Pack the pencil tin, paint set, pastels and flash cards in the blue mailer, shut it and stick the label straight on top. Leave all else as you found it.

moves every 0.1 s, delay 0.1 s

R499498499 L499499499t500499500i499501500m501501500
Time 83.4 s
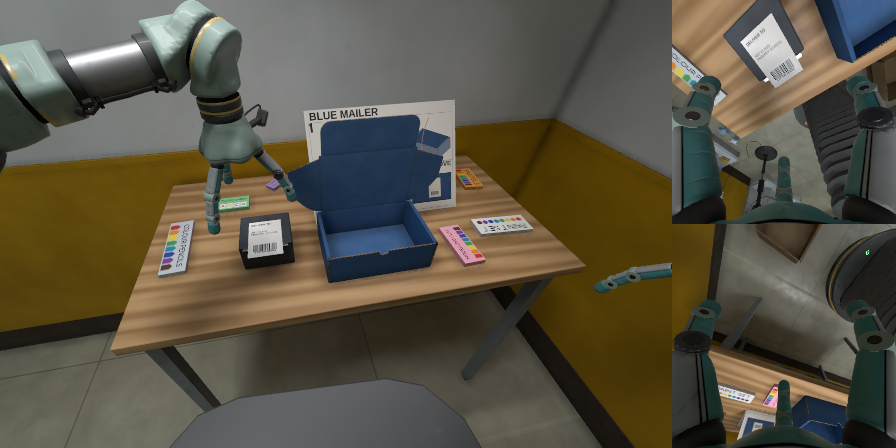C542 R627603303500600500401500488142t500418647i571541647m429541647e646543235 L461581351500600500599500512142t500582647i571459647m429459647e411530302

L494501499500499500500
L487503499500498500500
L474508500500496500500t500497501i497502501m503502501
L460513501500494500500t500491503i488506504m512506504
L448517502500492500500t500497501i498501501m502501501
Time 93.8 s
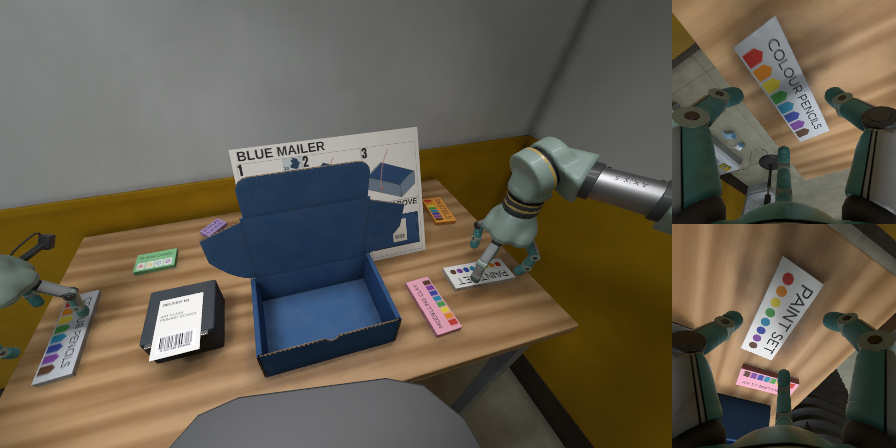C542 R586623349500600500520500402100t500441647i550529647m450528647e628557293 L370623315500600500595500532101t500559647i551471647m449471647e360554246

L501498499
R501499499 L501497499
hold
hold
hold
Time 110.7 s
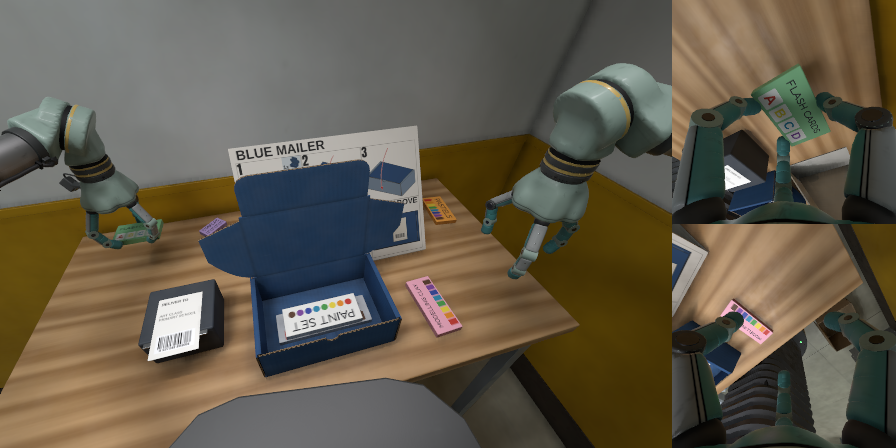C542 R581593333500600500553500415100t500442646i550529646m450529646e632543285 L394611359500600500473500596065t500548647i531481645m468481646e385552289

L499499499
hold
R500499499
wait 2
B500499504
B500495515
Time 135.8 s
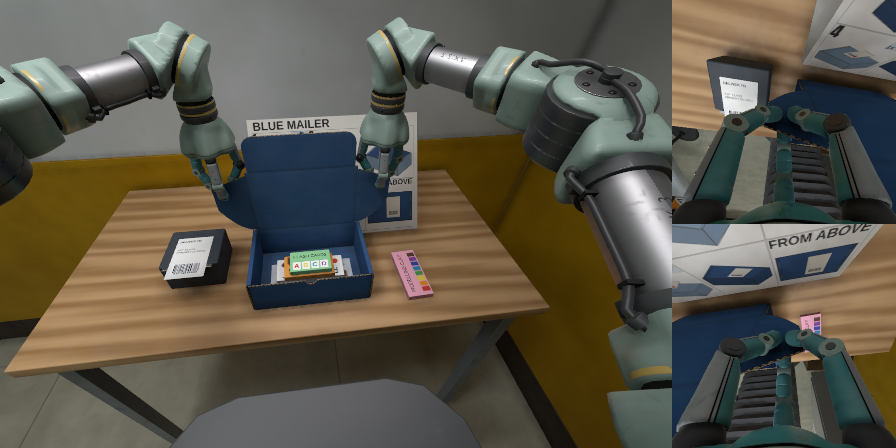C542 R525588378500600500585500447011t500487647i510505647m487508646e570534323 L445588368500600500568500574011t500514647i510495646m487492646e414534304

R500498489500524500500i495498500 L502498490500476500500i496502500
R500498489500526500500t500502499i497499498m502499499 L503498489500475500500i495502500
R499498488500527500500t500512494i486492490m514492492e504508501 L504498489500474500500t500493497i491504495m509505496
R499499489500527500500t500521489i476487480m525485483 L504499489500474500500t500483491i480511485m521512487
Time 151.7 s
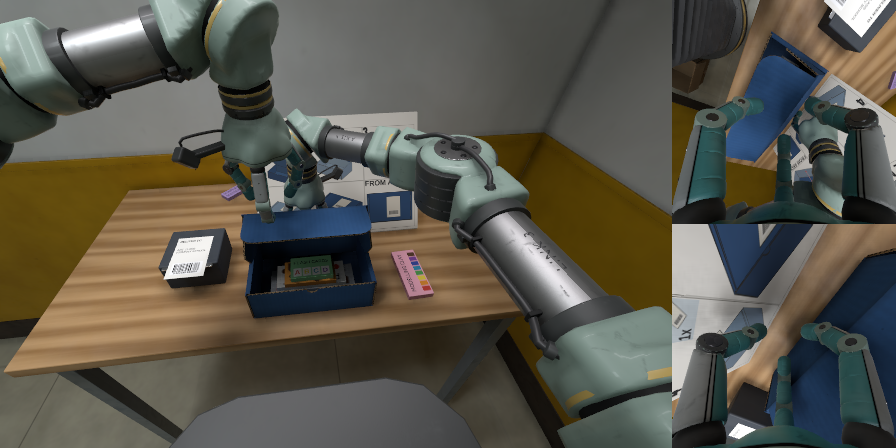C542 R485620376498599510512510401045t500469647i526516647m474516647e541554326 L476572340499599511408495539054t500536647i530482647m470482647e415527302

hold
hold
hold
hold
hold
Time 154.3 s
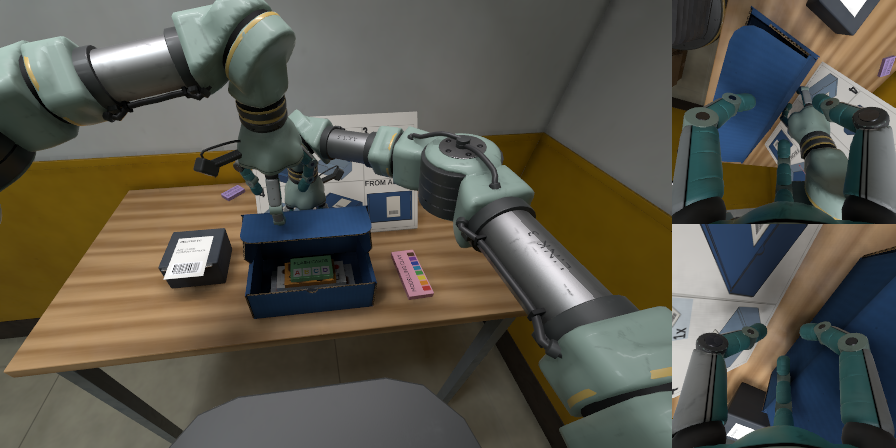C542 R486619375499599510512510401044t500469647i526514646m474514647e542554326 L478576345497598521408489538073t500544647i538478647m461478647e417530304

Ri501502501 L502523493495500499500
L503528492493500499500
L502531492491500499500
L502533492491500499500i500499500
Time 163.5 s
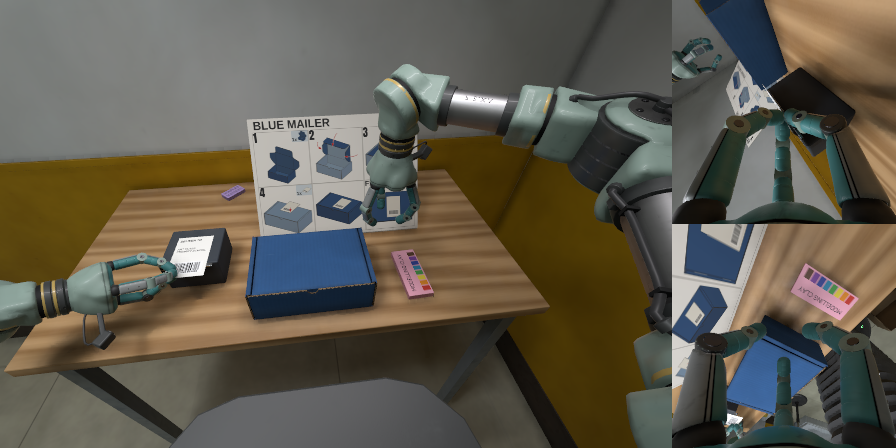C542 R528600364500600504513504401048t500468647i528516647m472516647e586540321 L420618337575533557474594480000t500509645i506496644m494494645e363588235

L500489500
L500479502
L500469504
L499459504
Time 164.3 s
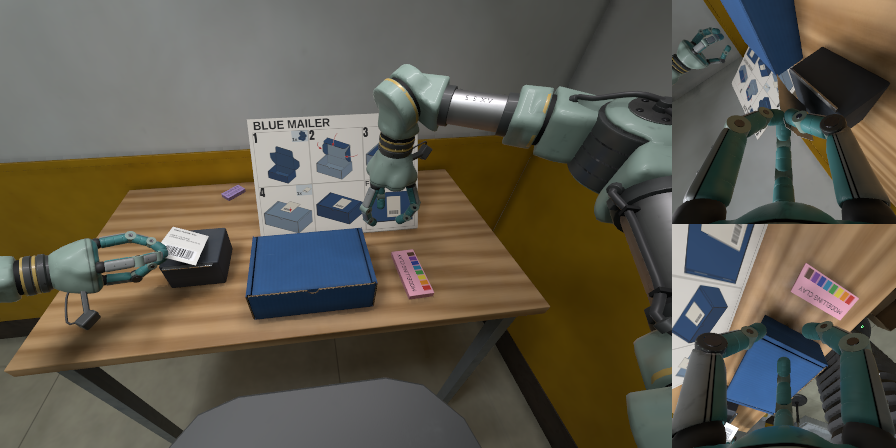C542 R528600364500600504513504401048t500468647i528516647m472516647e587540321 L419601339575534557473594479000t500509645i506496644m494496644e361579236

hold
L501493499
hold
hold
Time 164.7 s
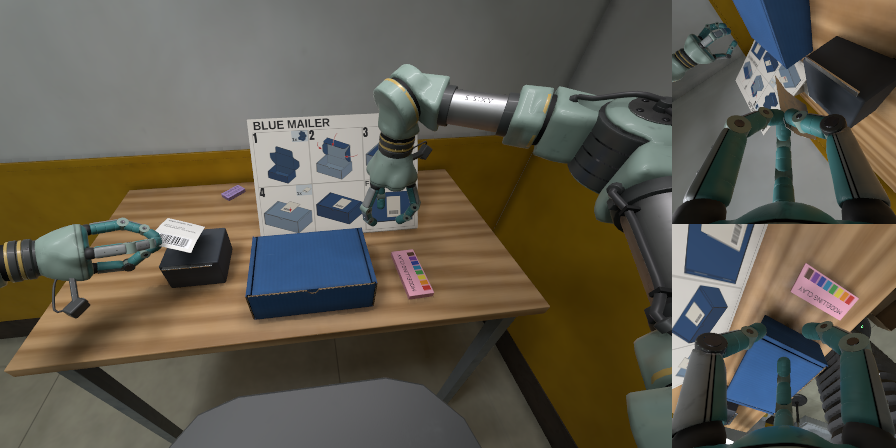C542 R528600364500600504513504401048t500468647i528516647m472516647e587540321 L419597340575534557473594479000t500509645i506496644m494496644e361578237

hold
hold
hold
hold
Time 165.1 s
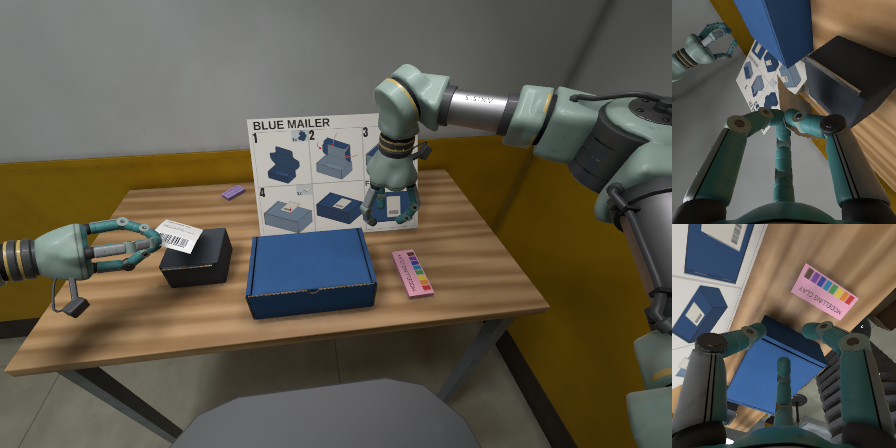C542 R528600364500600504513504401048t500468647i528516647m472516647e587540321 L419597340575534557473594479000t500509645i506496644m494496644e361578237

L502498500
hold
hold
hold
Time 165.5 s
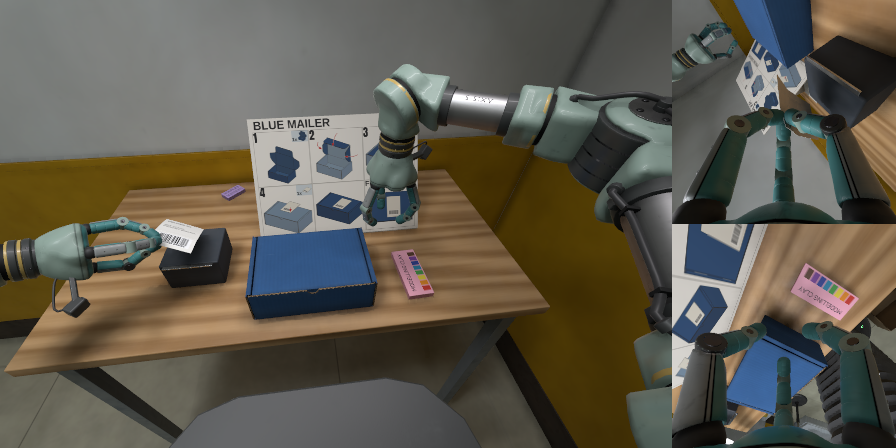C542 R528600364500600504513504401048t500468647i528516647m472516647e587540321 L419597340575534557473594480000t500509645i506496644m494496644e361578237

L501499499
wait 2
L513498498500499498500
L527498497499498495500
L547499495499497490500
L562499493498496486500
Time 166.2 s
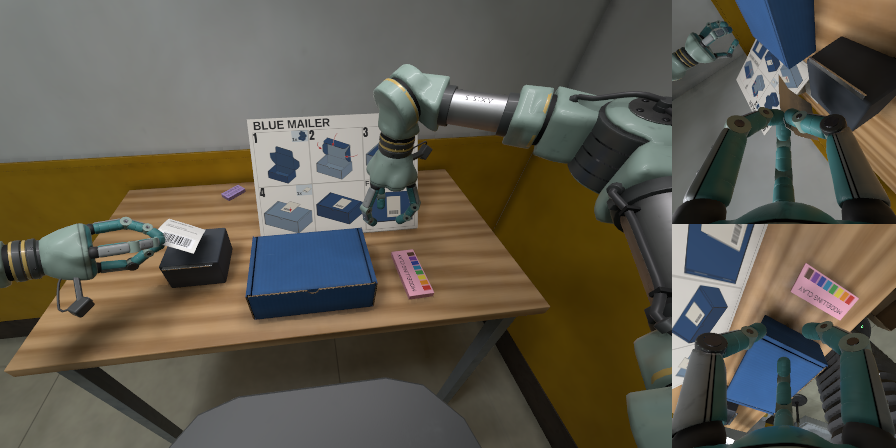C542 R528600364500600504513504401048t500468647i528516647m472516647e587540321 L422597340575533557475595479000t500509645i506496644m494496644e361579237

L573499492498495484500
L575497492498496483500
L560496493498497486500
L541496494499499490500
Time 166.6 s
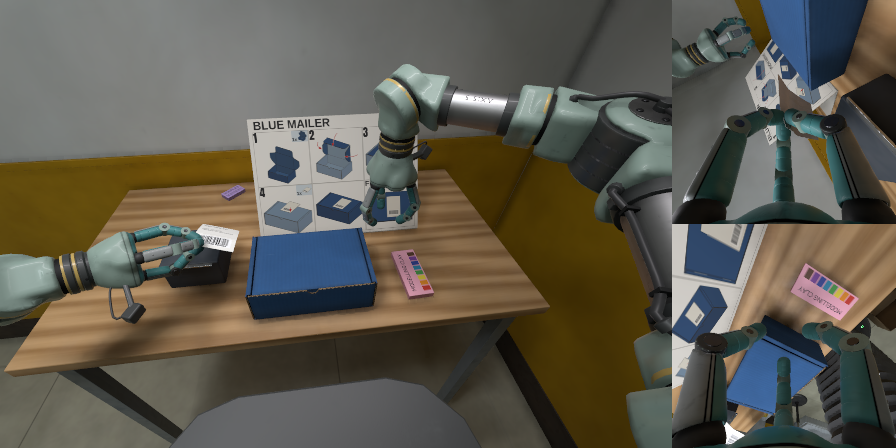C542 R528600364500600504513504401048t500468647i528516647m472516647e587540321 L442597338576523560490597476000t500509645i506496644m494496644e363583241

L525497495499499494500
L518498496500499496500
L516498497500499496500
L515498498500500497500
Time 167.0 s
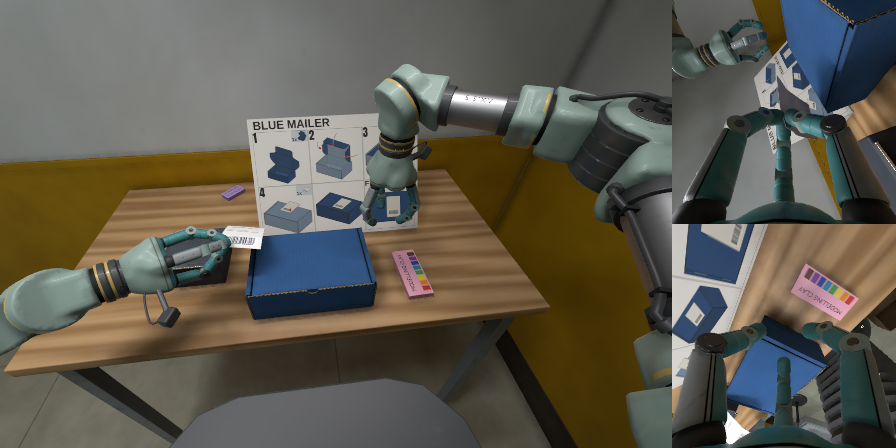C542 R528600364500600504513504401048t500468647i528516647m472516647e586540321 L452596337577516561500597475000t500509645i506496644m494496644e364584245

L515499498499500497500
L514498499499500497500
L516498497499500497500e502491514
L520496496500502496500e502480520
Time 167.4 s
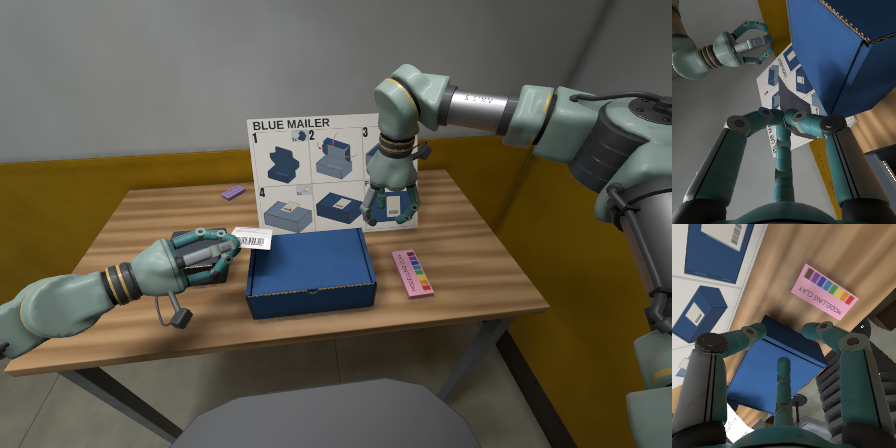C542 R528600364500600504513504401048t500468647i528516647m472516647e586540321 L457596337578514561503597474000t500509645i506496644m494496644e365584247

L521496495500502496500e500468525
L518498497500500496500e501458530
L527500498498498494500
L542502497497497491500
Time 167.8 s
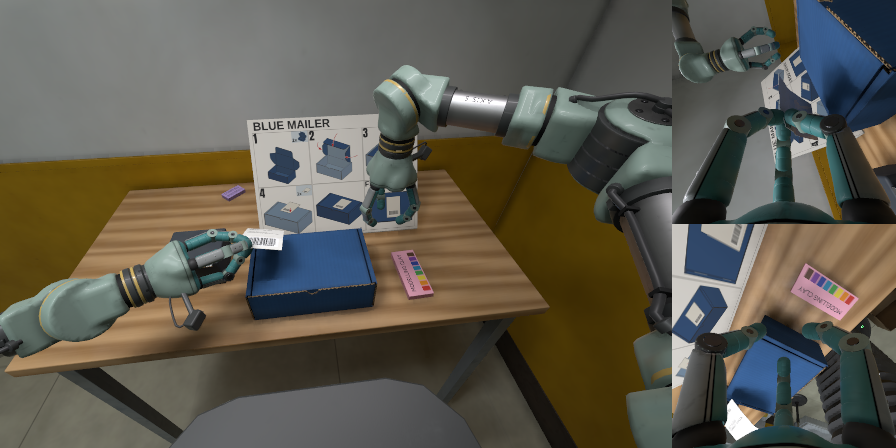C542 R528601364500600504513504401048t500468647i528516647m472516647e586541321 L462596336579510560507596474000t500509645i506496644m494496644e365576254

L555507498493497490500
L560511500489497491500
L553517503484498493500
L543521504480499495500
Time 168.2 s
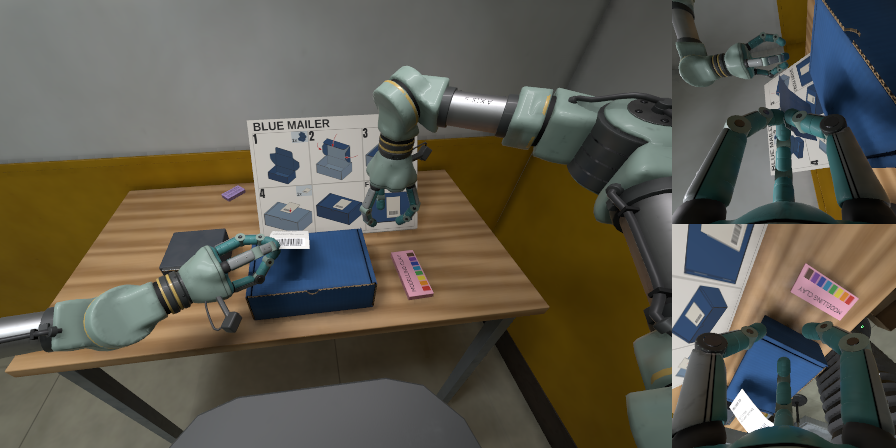C542 R528601364500600504513504401048t500468647i528516647m472516647e586541321 L476597336578505562518593469000t500509645i506496644m494496644e371573268

L529521504480499496500
L516518503482500497500
L507512502487500498500
hold
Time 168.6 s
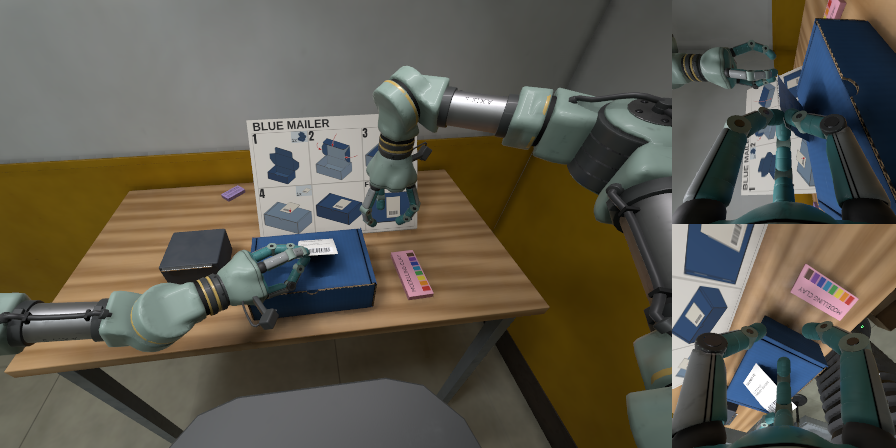C542 R528601364500600504513504401048t500468647i528516647m472516647e586541321 L487604337578514561523584451000t500509645i506496644m494496644e378574279

hold
hold
hold
R489500498
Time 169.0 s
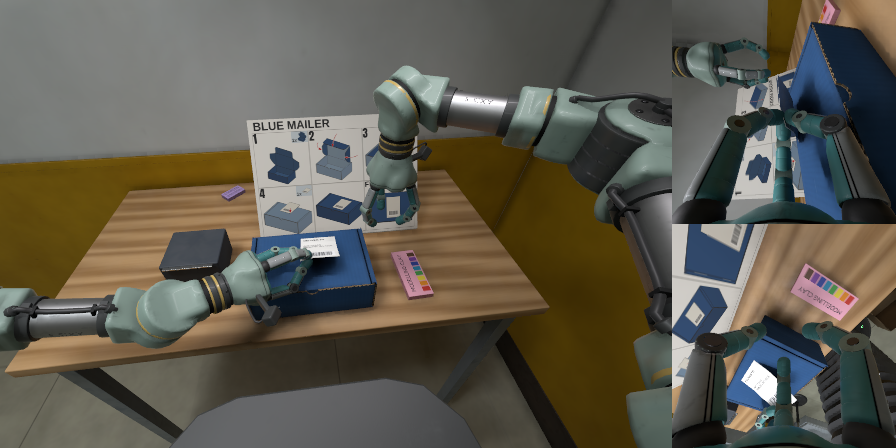C542 R528601364500600504513504401048t500468647i528516647m472516647e586541321 L488606338578517560524581446000t500509645i506496644m494496644e379573280

R475501498
R455503497
R440505497
R430507496
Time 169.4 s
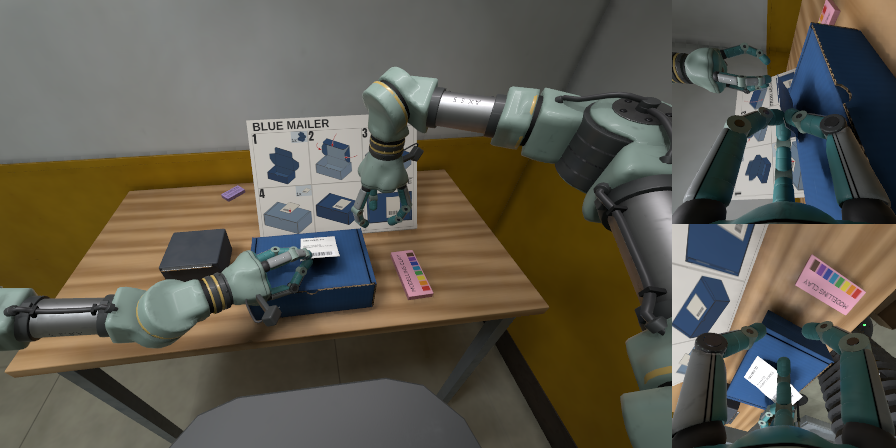C542 R522601364500600504513504401048t500468647i528516647m472516647e581541322 L488606338578517560524581446000t500509645i506496644m494496644e379573280

R428510495500499500500
R435517495 L500498500
R446524496 L501498501
R465526497500500500500 L501498503
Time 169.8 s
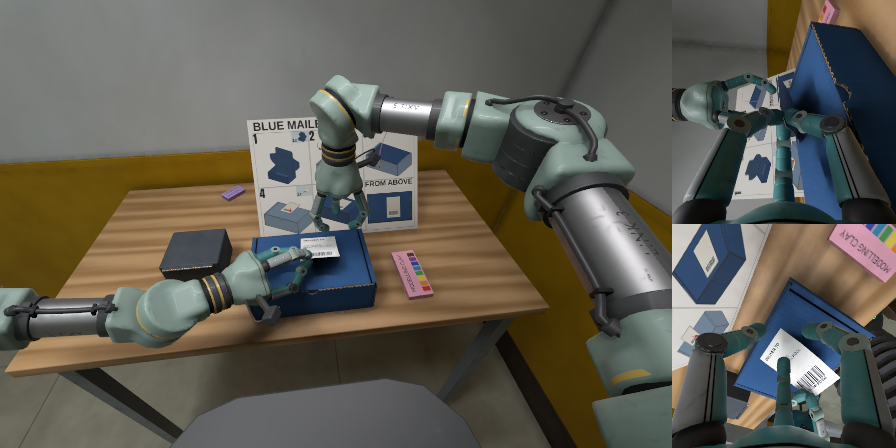C542 R501604363500600503513503401048t500468647i528516647m472516647e563543326 L488606338578517560524581446000t500509645i506496644m494496644e379573280

R481522498 L501499504
R493517498 L501499504
R499512499
R501508499 L501498501
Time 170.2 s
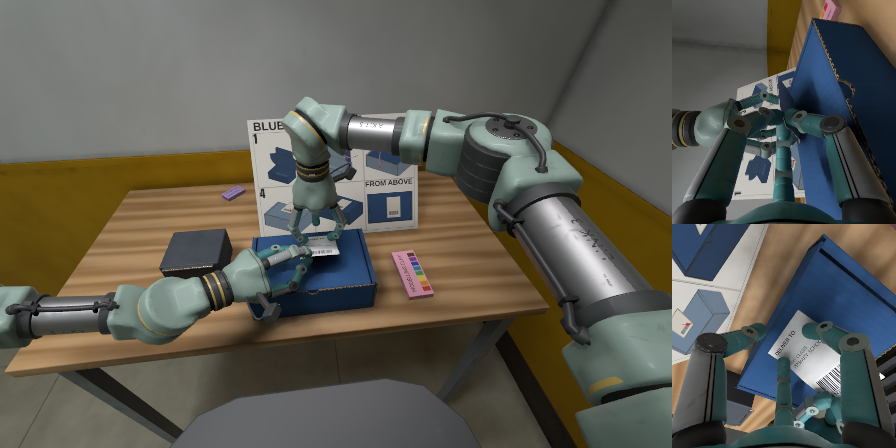C542 R492612362500600503513503401048t500468647i528516647m472516647e554548327 L488606339579517560524581446000t500509645i506496644m494496644e379573280

R501506499 Lt500496498i495503497m505504497
L501497500t500499499i498501499m502501499
Lt500501500i501500500m499499500
L501497499t500502500i502499500m498499500
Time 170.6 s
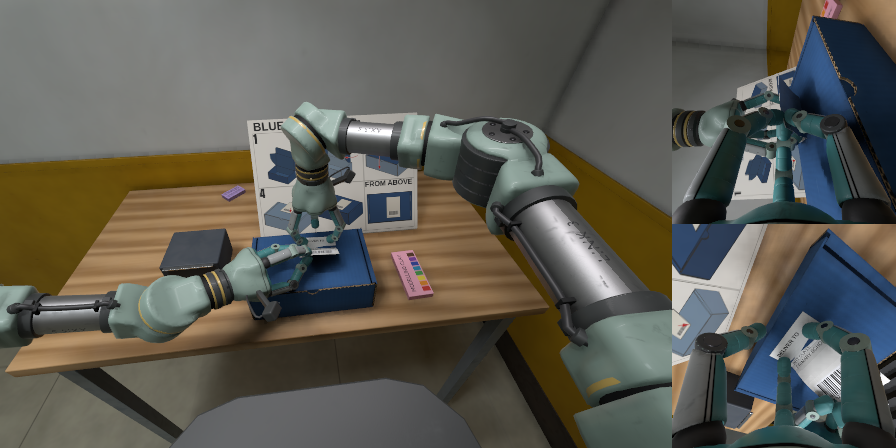C542 R492613362500600503513503401048t500468647i528516646m473516646e554549327 L488606340578517560524581446000t500509645i506496644m493496645e379574280

L501497499t500500499i501500500m500500499
Rm498500501 L501497499t500501500i501499500m499499500
L501496499t500503500i504498500m497498500
Lt500509500i510494501m492495501
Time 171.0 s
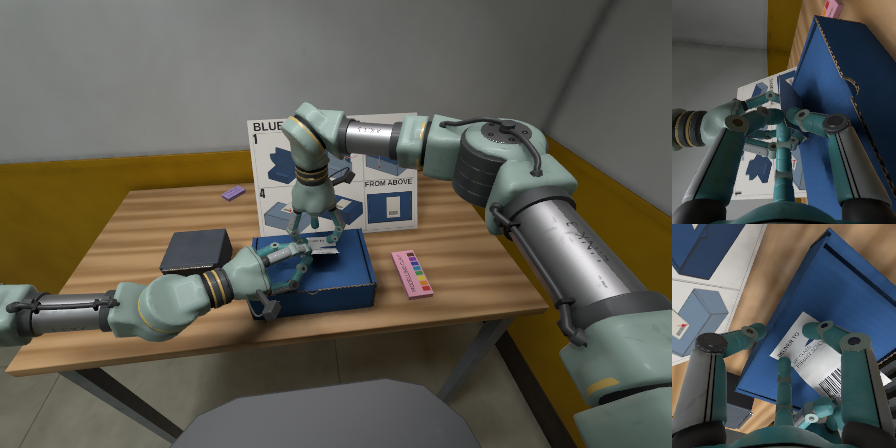C542 R492613362500600503513503401048t500468647i528516646m473516646e554549327 L488605340578517560524581446004t500512645i508495644m492495644e379573281

Lt500510501i509495502m492496502
Rm498500502 Lt500509501
L501498499t500506500i504498501m496498501
Rm497500502 Lt500504500
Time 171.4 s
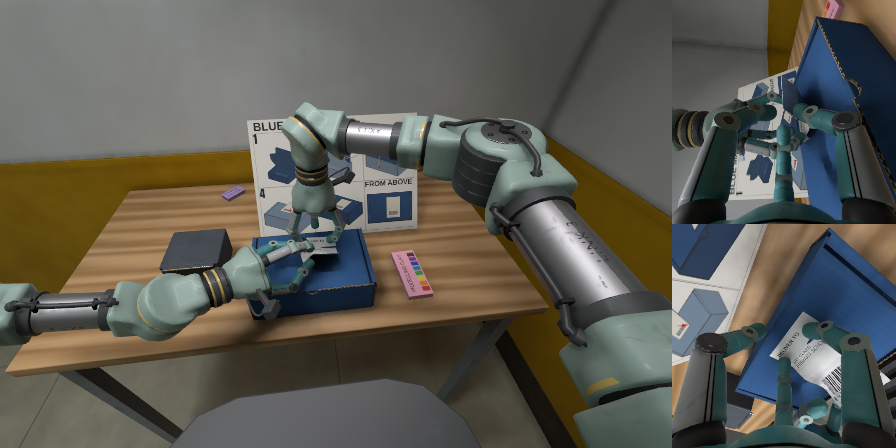C542 R492613363500600503513503401048t500468647i528516646m473516646e554549327 L488605340579517560524581446023t500522646i516490646m484491646e379573281

Ri499501501 L501498498t500503500i503499500m497498500
Rm496501502 L502498494
L502498488t500502500i502499500m497498500
L502497481t500501500
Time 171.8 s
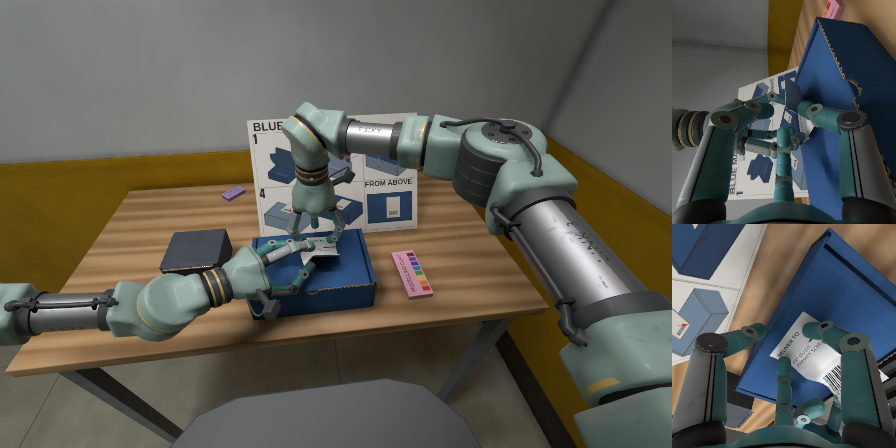C542 R492613363500600503513503401048t500468647i528516647m473516646e554549327 L488605339578517560524581446031t500527647i519489646m481489646e379573281

L500496474i503498500m497498500
R502505499m497499501 L491494469500504500500
Ri501498500m497498501 L480493472500507501500i503498500m497499500
L473492478500511500500t500499500
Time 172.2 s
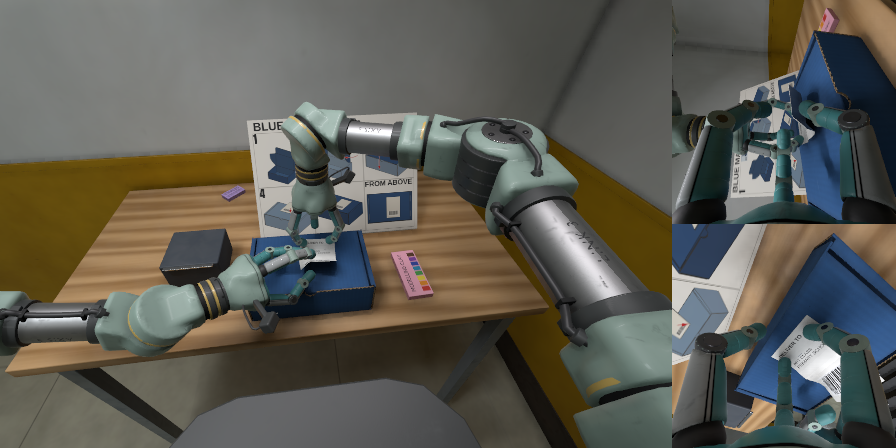C542 R492613362500600503513503401049t500468647i527518647m472517647e554549327 L487604333579517559524581446036t500528647i522488646m478487646e377573278

L471492486500512500500
Ri501498500 L478494492500509500500
Ri502498500m497499501
hold
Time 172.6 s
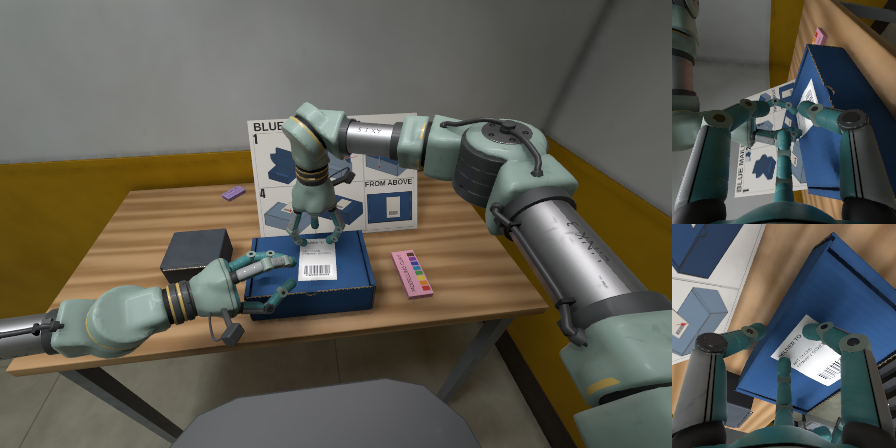C542 R492613362500600503513503401048t500468647i527517647m472517647e554549328 L479602327585517550517581444038t500527647i524486646m476487646e369574265

Rm497499501
hold
hold
R502500499 L490496500500503501500
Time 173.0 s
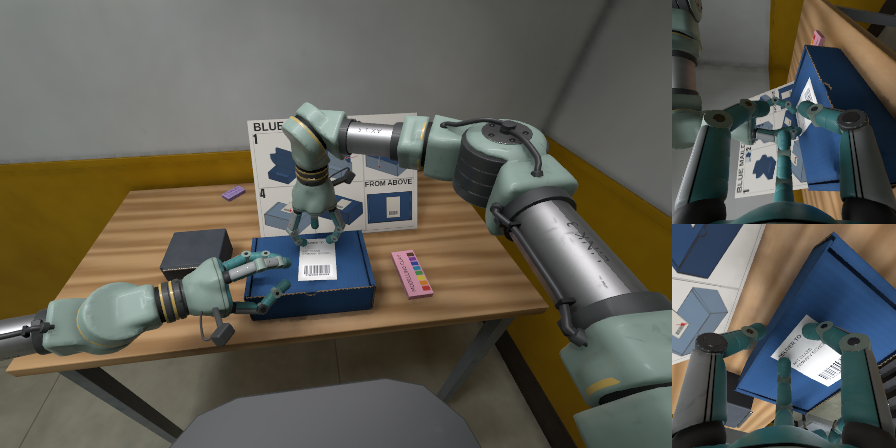C542 R492613362499600503513503401048t500468647i527516646m472517646e554549328 L478601327586517549516581444038t500527647i524486646m476487646e369574265

R503496497i502499501 L477493501500506501500t500501500i501499500m499499500
R504493488503500500500m497498501 L458489502499510502500e487513464
R505491478505500500500 L443486502499514502500t500502500i502499500m498499500e486508462
R505494470506500501500i499501500m500500501 L433482501500517501500m499499500e488501468
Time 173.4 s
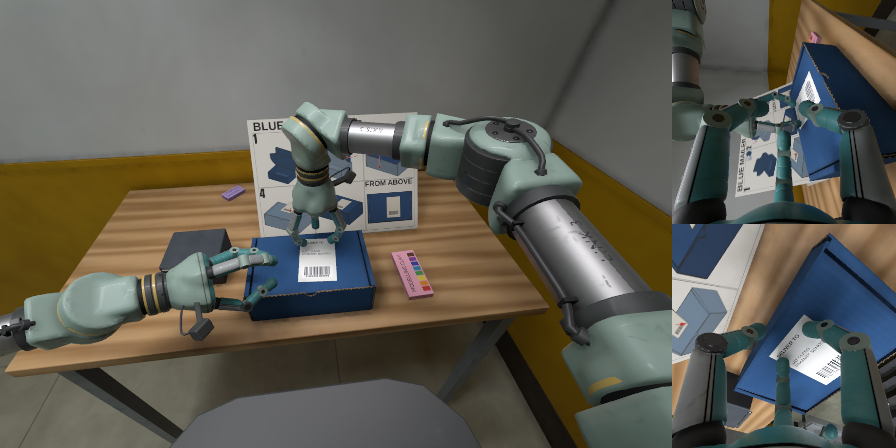C542 R492613361500600504513504401050t500468647i529515647m470515647e555549327 L470600327588518543511581442040t500528647i524486646m476486646e367576258

R505500468506500501500m502501500 L429478500500519500500t500502500m499499500
R504506476505500501500m503501499 L430478500501518498500
R503509486 L435479501501517497500
L450484501501513497500
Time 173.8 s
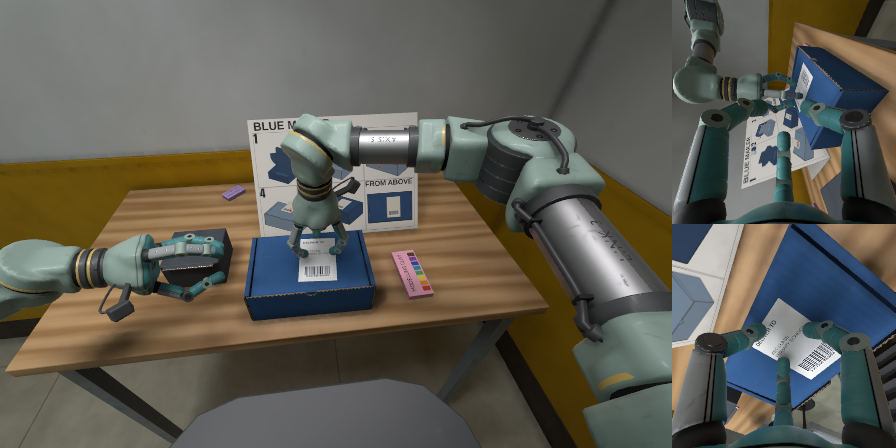C542 R493613352499599511513511401049t500468647i529516647m472516647e562549327 L446594328595519524499581441043t500530647i526485646m474485646e363574249

R502502496 L467489501500509498500
R503497491i499501500 L483493500500505499500
R504493485m500502500 L494496500
R505493476i499502500
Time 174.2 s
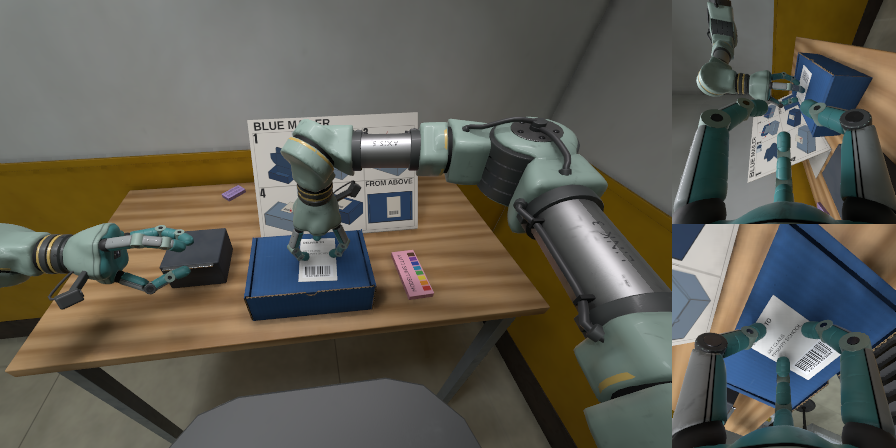C542 R494613351499599511513511402048t500468647i528515646m472515646e562549327 L438591328597517517496581441043t500530647i526485646m474485646e363574249

R505497470
R504504473
R503509482
hold
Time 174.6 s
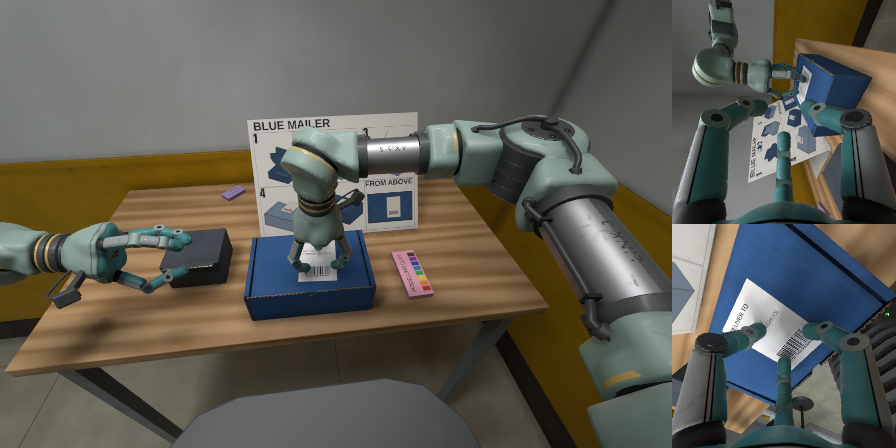C542 R495613343499599511513511402048t500468647i527516646m472517646e565548327 L438591328597517516496581442043t500530647i526485646m474485646e363574250

R502502496
R503493498m500500501
R507483499499501500500t500498500i502502501m498502501
R520473501499502500500i503502501
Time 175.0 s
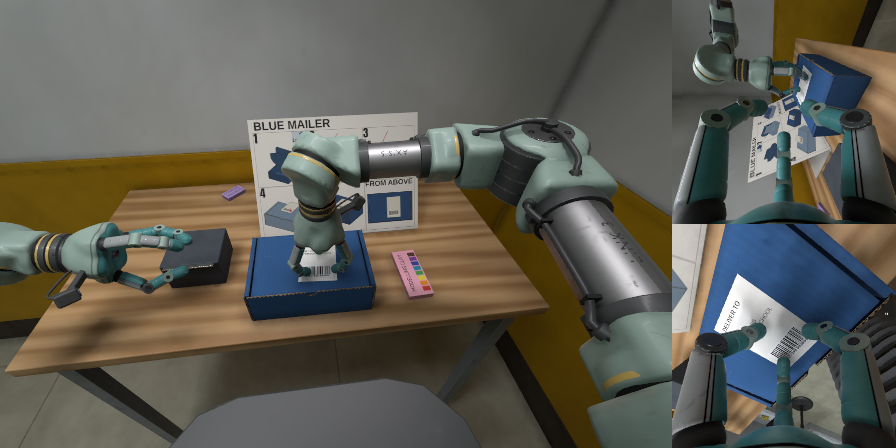C542 R495613342499599511513511401048t500468647i527516646m472516646e565549327 L438591328597517516496581441043t500530647i526485646m474485646e363574250

R535469502498504500500t500496499i503502500m497502500
R552471504497505500500i503501500
R564476506496506500500t500497500m497501500
R571479506495507500500t500497500i503501500m497501500
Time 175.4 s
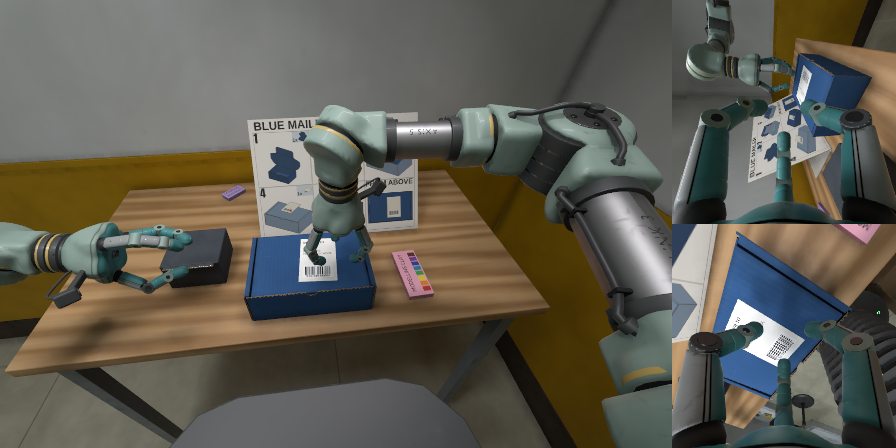C542 R508604343499600508508508401056t500464646i531518647m469518647e578542324 L438591328597517516496581441043t500530647i526485646m474485646e363574250

R574481507495507500500t500496500i504502500m496502500
R574481506495508500500
R572482506495508499500t500497500i503502500m497502500
R563484505496507499500
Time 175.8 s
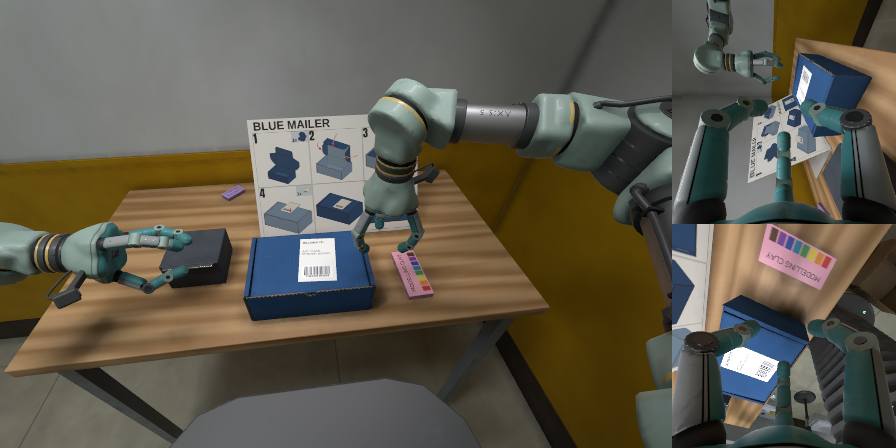C542 R528599345500600504501504400063t500460646i534520647m466519647e592540319 L438591328597517516496581441043t500530647i526485646m474485646e363574250

R550488504497505499500
R532492502
hold
hold
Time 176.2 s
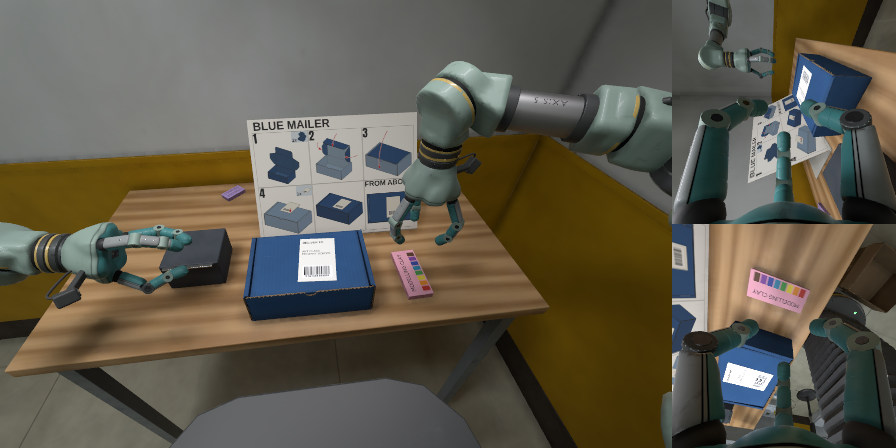C542 R542596347500600501496501400066t500459646i536520647m464520647e603538312 L437591328597517516496581441043t500530647i526485646m474485646e363574250

hold
hold
hold
hold
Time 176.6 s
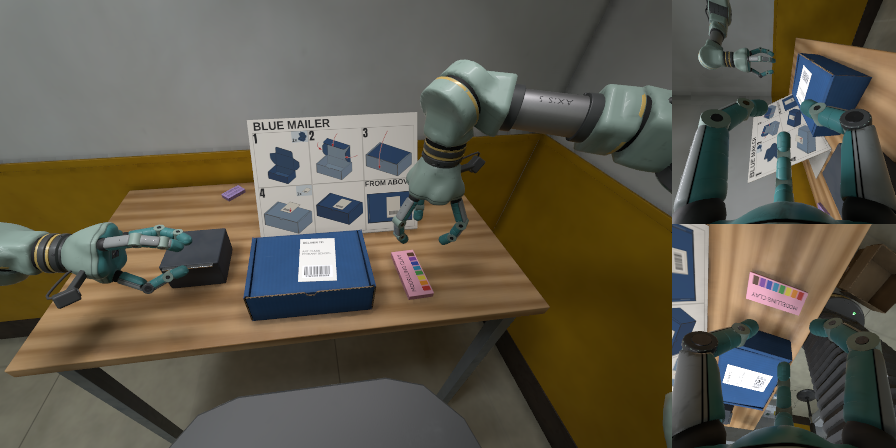C542 R543595347501600500496500400066t500459646i536520647m464520647e604538311 L437591328597517516496581441043t500530647i526485646m474485646e363574250

hold
hold
hold
hold
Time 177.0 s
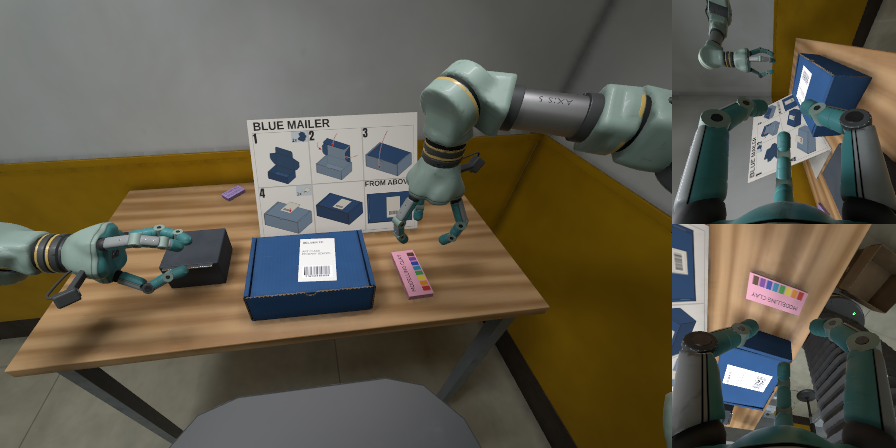C542 R543595347501600501496501400066t500459646i536520647m464520647e604538311 L437591328597517516496581441043t500530647i526485646m474485646e363574250

done
